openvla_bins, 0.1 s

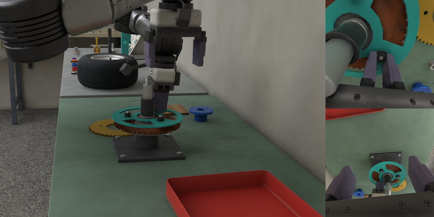R 24 -101 914, -2 96 27, -95 6 -29, 94. L -10 -11 1190, -10 96 25, -18 -27 95, 14. Base. Camera 418, 3 -96 -27

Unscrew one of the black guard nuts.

128 128 128 128 128 128 255 128 128 129 128 117 125 19 128 128 128
